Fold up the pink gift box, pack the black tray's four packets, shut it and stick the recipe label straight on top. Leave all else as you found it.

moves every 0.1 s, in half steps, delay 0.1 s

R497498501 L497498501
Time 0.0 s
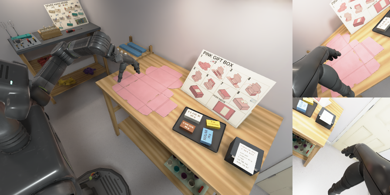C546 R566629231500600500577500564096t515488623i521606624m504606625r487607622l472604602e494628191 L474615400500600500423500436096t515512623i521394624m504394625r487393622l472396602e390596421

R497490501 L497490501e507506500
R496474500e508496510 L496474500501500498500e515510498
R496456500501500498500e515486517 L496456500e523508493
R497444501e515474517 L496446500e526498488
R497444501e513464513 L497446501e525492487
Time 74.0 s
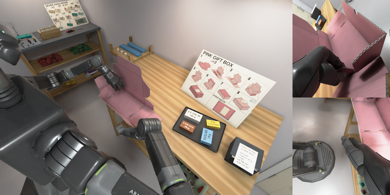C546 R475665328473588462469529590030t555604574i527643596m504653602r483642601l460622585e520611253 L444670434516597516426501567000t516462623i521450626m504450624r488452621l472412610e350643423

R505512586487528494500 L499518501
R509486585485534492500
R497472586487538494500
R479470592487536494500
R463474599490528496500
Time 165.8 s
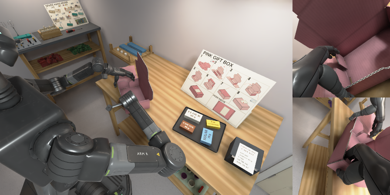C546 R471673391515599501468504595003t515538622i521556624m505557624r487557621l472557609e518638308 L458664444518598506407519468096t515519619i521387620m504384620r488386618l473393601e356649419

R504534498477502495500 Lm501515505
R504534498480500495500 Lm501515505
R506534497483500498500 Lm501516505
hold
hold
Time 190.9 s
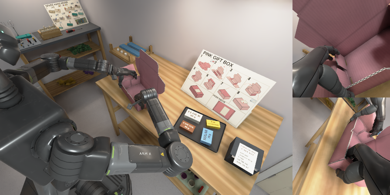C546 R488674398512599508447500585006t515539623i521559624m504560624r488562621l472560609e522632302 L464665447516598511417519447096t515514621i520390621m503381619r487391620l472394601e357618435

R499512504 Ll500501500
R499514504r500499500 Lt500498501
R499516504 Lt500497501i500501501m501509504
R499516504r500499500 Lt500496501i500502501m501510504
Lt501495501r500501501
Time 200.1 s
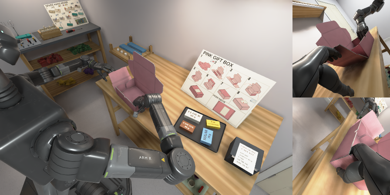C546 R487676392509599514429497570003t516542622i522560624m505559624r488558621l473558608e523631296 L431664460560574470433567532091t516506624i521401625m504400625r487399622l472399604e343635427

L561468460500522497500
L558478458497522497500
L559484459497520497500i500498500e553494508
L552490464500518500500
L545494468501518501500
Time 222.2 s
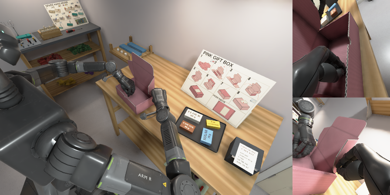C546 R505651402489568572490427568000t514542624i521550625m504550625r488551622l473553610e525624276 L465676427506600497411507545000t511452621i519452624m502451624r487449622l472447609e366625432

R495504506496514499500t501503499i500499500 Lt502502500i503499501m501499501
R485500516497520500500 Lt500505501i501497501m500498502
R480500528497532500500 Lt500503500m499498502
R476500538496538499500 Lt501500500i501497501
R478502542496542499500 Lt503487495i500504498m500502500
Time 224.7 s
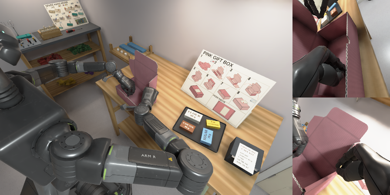C546 R499650400515576563517435574000t515542623i522552625m504550625r488551622l473553610e530605289 L466677428507600498411507545000t512456620i523455624m503451624r487449622l472447609e366625432

R484490488487496502500e498366555
R485490489487496502500e487368556 Le500508497
R488490486487496502500t501504500i499497499e477374552
R491494489489498501500e476408541 Lt499503500
R500494494e484452521 Lt499504500i503493502
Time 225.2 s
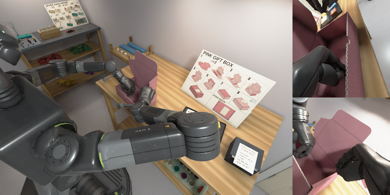C546 R495648397510582556515443581000t515542624i521552625m504550625r488551622l473553610e527576302 L466677428507600498411507545000t512456620i523455624m503451624r487449622l472447609e366625432

Re495486506 Lm499496504
Li503492503
hold
Rt501503498i500497499
Li502493502m499496503
R499500504 Li502494502
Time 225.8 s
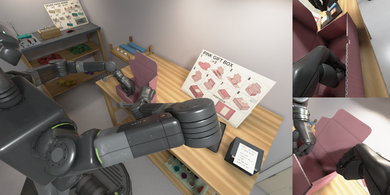C546 R495648396510583555515444582000t515542624i521552626m504550625r488551622l473553610e527574302 L466676428507600498411507545000t512459619i524453625m503451624r487449622l472447609e366625432

R499502504 Lt499500501i501495502
R499502504 Lt501488496i500503499m499500501
Lt502476489i498510495m500503499
Lt502477489i498511495m500504499
Lt500488494i497503498m500501500
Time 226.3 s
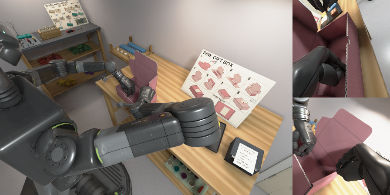C546 R495648397510583555515444582000t515542623i521552626m504550625r488551622l473553610e527574303 L466677427507600497411507545000t513447616i524457623m502451623r487449622l472447609e366625432

R497498500500496500500 Lt498504501i498498501m500499502
R497498494499476499500 Lt498514506i499494503m500497503
R495496487496456499500 L490516502t497514506i500494503m500496503
R496496480494446497500 L487484499
R493496480494444497500 L486450498499498504500t497512505i501496501m500497502
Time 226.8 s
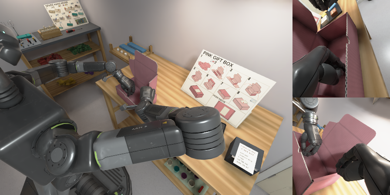C546 R494648394498584554494446584000t515542623i521552626m504550625r488551622l473553610e528576292 L465676427505600497411506545000t513448616i523453624m502450625r487449622l472447609e365625433

R494498483496452499500 L489428498
R495498485496460499500 L491428498500498500500i502496502
R496498483496464499500 L493434496e495464509
R499498483494460497500e501592463 L493428496t496512504i502496502
R498498482494456497500e498576487 L491420498500498500500m500498501
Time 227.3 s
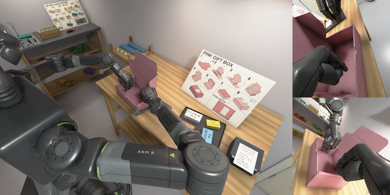C546 R493648390479587545460451577000t515542623i521552626m504550625r488551622l473553610e530595278 L463657427505600497410505544000t513448616i524452625m503450625r487449622l472447609e363617435

R491496483494448500500e501552511 L483432522497494492500
R491496483494446500500e503530527 L470458562492490476500i501496501
R483496498487462494500 L459488592487488467500
R474496522475490483500 L457496604486486462500i502496501
R468498538466512472500 L458496602487486461500
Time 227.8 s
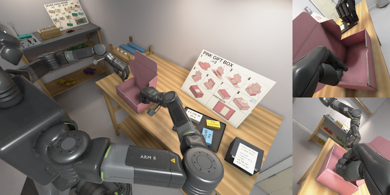C546 R490648388473592528437461567000t515542623i521552626m504550625r488551622l473553610e530599286 L457649442524597492410526535000t513449616i524452625m503451625r487449622l472447609e351618435

R468500544465522468500 L459496604487484461500
R469504545468530473500 L459496601487486461500i502495502
R470508551475540483500e472394599 L461496599486486462500
R470510551484544491500e460394594 L486502587489488465500
R471508547490544493500e454414588 L521506568490494469500
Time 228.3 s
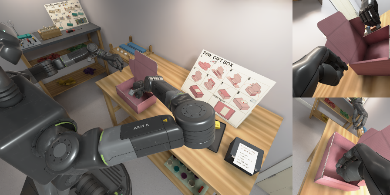C546 R483650400495600508454491588000t515542623i521552626m504550625r488551622l473553610e526575309 L449648467555582486420557520000t514451617i526448626m503451625r487449622l472447609e347628431

R476514541493540496500e464454572 L549512550495498473500
R487530529497526497500e487512550 L557510538496498478500t497504502i499501500
R498548517e508556527 L557510533496498480500t501488496i498508497m501504497
R503556511500504500500e514564518 L552508529496500483500t504475489i496515494m501508495
R505570513 L538504518498500487500t505474487i496515493m501509495
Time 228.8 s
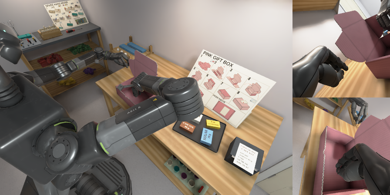C546 R480659407499600504471495596000t515542623i521552626m504550625r488551622l473553610e523577321 L463651478571568482433573516000t511453619i524458623m502448625r487449622l472447609e371629430

R504582517 Lt503485494i498502499m502508497
R501582511 Lt502495498i501497501m503506498
R499566504 Lt502503501i504493503m503504498
R500548500 Lt500506502i503492503m501503498
R501538499 L500498497
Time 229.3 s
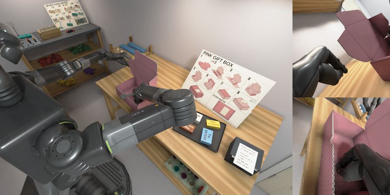C546 R481676410499600505471495596000t515542623i521552625m504550625r488551622l473553610e523591326 L465651479573567482435575515000t511453619i522456623m503447626r487449622l472447609e376627430

R501532496t501507499i499496499 Li502494502
Rt503519493i499489496m501495498
Rt505530485i498482492m501492496
R503534497t505532483i498481491m501491495
hold
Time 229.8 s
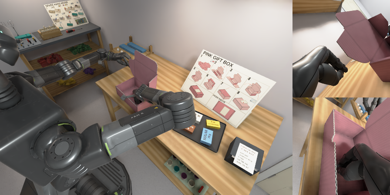C546 R481676410498600506472494596000t514545623i522549625m505548624r488551622l473553610e523591326 L465651478572567483435575516000t511454620i523455624m503447626r487449622l472447609e376627430

hold
L526504472500506500500
L543506444500512500500
L520506431499512501500
Rt505527485i498485492m499493496 L472502439500508503500e409544496
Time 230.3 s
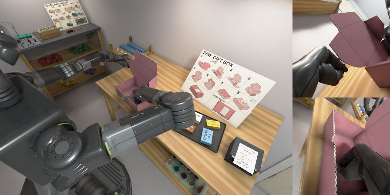C546 R481676410498600506471493596000t514546623i522549625m505549624r488551622l473553610e523592326 L470652469571567478436574519000t511454620i523455624m503447626r487449622l472447609e375631428

Rt505528485 L451502441500498503500e381544494
R503532497t506530484i498483492 L463500439500486503500
Rt507529484 L485498440500474503500
Rt507526487i499486493m502494497 L502498442500466506500
Rt506521490i499489495m502495498 L517498448500464506500
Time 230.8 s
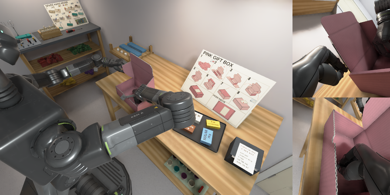C546 R480676411498600506471493596000t513546622i521548625m503548624r488551622l473553610e523592326 L462652455571570489431572510000t511454620i523455624m503447626r487449622l472447609e348639425

Rt505522489i498488494 L532500456500462506500
Rt505526487i498486494m501494497 L542498460500464503500
Rt505526486i496487493m500493496 L547492464499476499500e506404546
Ri496489494 L537492474500484497500e521386549
Rt506524487 L517500496500486500500e524384541
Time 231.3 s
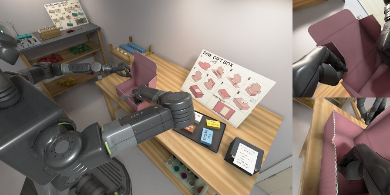C546 R480677411498600507471493596000t512549622i521546624m503549624r488551622l473553610e523592326 L470651446570571506429570492000t511455620i523454624m503449625r487449622l472447609e344623432

Rt507526485i499486493 L511500502500486500500e527402530
Ri498487493 L513498501500488500500t500503501e529428519
L520498499501486501500i500497501m500501500e537442512
L533498500503478503500
L545500501502470504500
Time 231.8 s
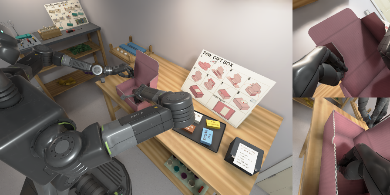C546 R480677411498600507472493596000t512549621i521545623m503549623r488551622l473553610e523592326 L473651447569571516432571482000t511456620i523453625m503449625r487449622l472447609e352604437

L556502507502468504500
L560502517502472504500
L546500518
Rt506524486i499488494 L526498510501494501500i500499500m500499500
Rt504516492i500492497m501496499 L487498499501506501500
